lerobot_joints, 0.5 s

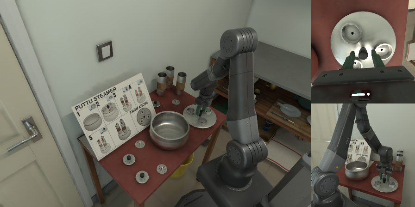R joints 7 38 104 0 37 -18, 459 -112 45, 0 0 -100, 19 -98 0, 46. Torso joints 457. Base. Camera -190 590 916, 64 -38 -67, -47 -88 4
{"j1.pos": 6.7, "j2.pos": 38.5, "j3.pos": 104.1, "j4.pos": 0.2, "j5.pos": 37.3, "j6.pos": -17.9, "grip.pos": 42, "t1.pos": 457.0, "forward.pos": 0.0, "left.pos": 0.0, "turn_left.pos": 0.0}

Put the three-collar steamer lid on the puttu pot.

{"j1.pos": 6.6, "j2.pos": 37.2, "j3.pos": 104.0, "j4.pos": 0.2, "j5.pos": 38.7, "j6.pos": -17.8, "grip.pos": 0, "t1.pos": 457.1, "forward.pos": 0.0, "left.pos": -0.1, "turn_left.pos": 0.0}
